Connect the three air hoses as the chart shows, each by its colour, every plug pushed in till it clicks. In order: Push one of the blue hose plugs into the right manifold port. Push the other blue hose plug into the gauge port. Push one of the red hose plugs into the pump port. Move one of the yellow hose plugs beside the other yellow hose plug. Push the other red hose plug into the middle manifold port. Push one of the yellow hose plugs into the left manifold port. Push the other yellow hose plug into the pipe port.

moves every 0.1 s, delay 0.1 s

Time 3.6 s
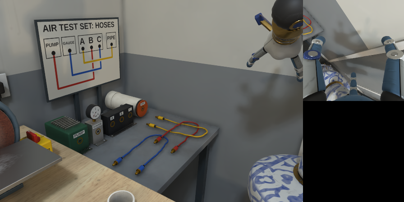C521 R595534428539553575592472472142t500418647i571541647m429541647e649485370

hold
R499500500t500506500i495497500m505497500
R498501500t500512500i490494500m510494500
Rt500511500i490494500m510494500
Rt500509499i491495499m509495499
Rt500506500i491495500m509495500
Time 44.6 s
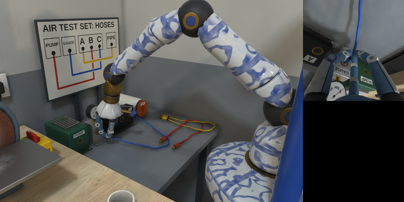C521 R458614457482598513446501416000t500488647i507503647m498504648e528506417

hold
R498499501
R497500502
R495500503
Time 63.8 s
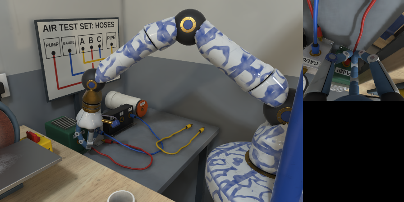C521 R444615440482597513438499422000t500489647i507505647m498505646e525513423

hold
hold
hold
hold
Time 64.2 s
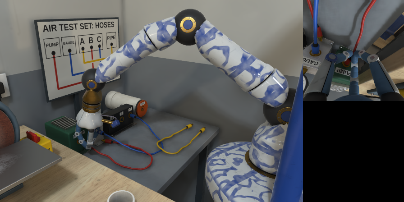C521 R444615440482597513438499422000t500489647i507505647m498505646e525513423

hold
hold
hold
hold
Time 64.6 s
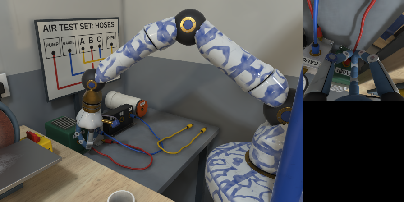C521 R444615440482597513438499422000t500489647i507505647m498505646e525513423

hold
hold
hold
hold
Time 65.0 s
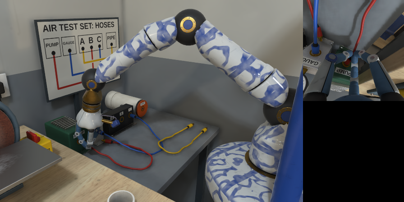C521 R444615440482597513438499422000t500489647i507505647m498505646e525513423

hold
hold
hold
hold
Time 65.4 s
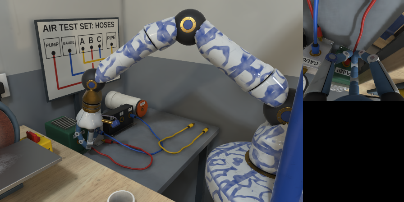C521 R444615440482597513438499422000t500489647i507505647m498505646e525513423

hold
hold
hold
hold
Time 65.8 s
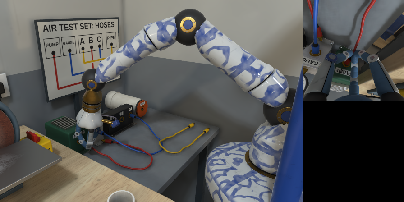C521 R444615440482597513438499422000t500489647i507505647m498505646e525513423

hold
hold
hold
hold
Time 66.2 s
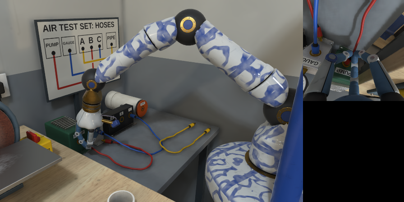C521 R444615440482597513438499422000t500489647i507505647m498505646e525513423

hold
hold
hold
hold
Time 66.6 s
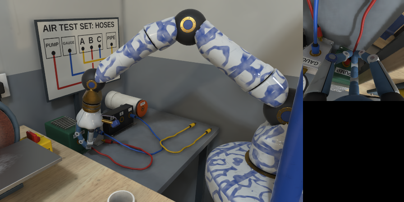C521 R444615440482597513438499422000t500489647i507505647m498505646e525513423

hold
hold
hold
hold
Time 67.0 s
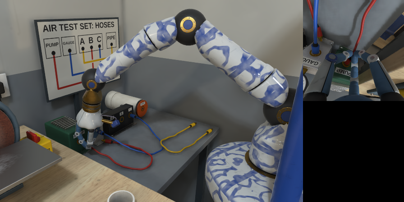C521 R444615440482597513438499422000t500489647i507505647m498505646e525513423

hold
hold
hold
hold
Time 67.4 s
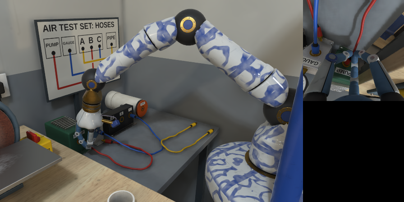C521 R444615440482597513438499422000t500489647i507505647m498505646e525513423

hold
hold
hold
hold
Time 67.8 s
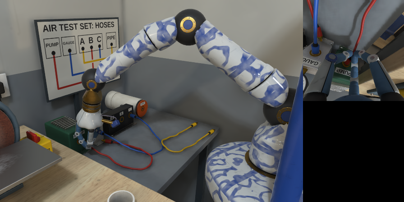C521 R444615440482597513438499422000t500489647i507505647m498505646e525513423

hold
hold
hold
hold
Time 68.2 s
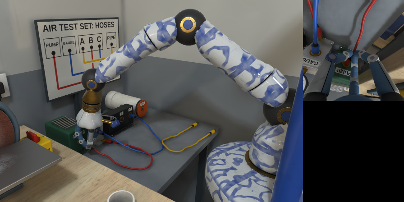C521 R444615440482597513438499422000t500489647i507505647m498505646e525513423

hold
hold
hold
hold
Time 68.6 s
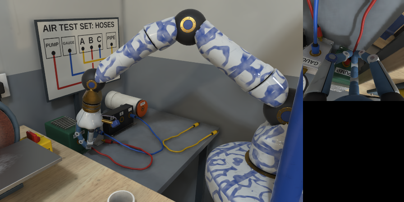C521 R444615440482597513438499422000t500489647i507505647m498505646e525513423

hold
hold
hold
hold
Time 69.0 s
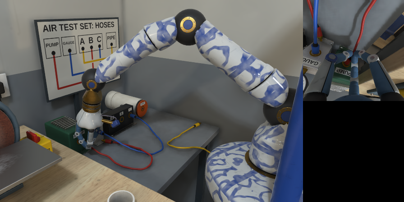C521 R444615440482597513438499422000t500489647i507505647m498505646e525513423

hold
hold
hold
hold
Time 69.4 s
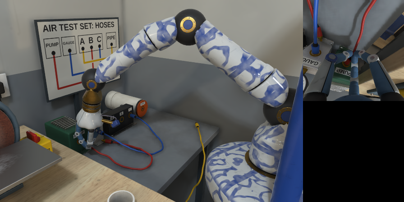C521 R444615440482597513438499422000t500489647i507505647m498505646e525513423

hold
hold
hold
hold
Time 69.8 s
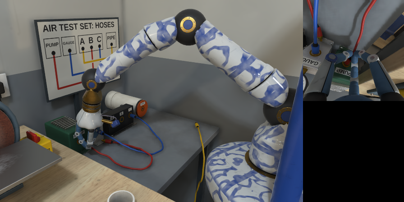C521 R444615440482597513438499422000t500489647i507505647m498505646e525513423

hold
hold
hold
hold
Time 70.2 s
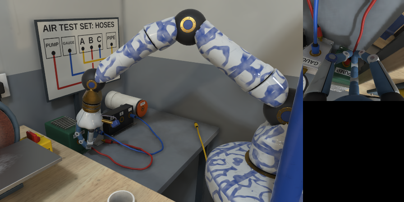C521 R444615440482597513438499422000t500489647i507505647m498505646e525513423

hold
hold
hold
hold
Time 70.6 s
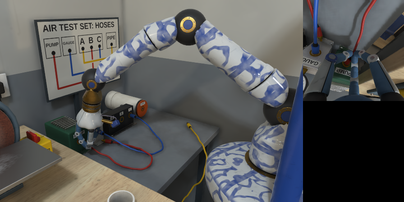C521 R444615440482597513438499422000t500489647i507505647m498505646e525513423

hold
hold
hold
hold
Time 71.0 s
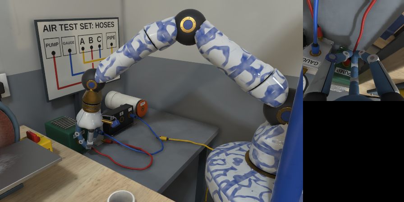C521 R444615440482597513438499422000t500489647i507505647m498505646e525513423

hold
hold
hold
Rt500532476i463478461m533478462
